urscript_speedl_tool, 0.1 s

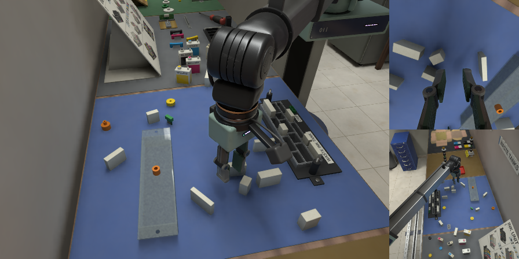R 59 395 332, 1 100 0, -80 1 -60, 26. Base. Camera 480, -2 66 75, 100 2 0

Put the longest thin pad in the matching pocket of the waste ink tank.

speedl(in_tool([-0.037, 0.090, 0.033, 0.02, 0.00, -0.18]), a=5)
rq_move(185)
set_base([0.000, 0.000, 0.00])
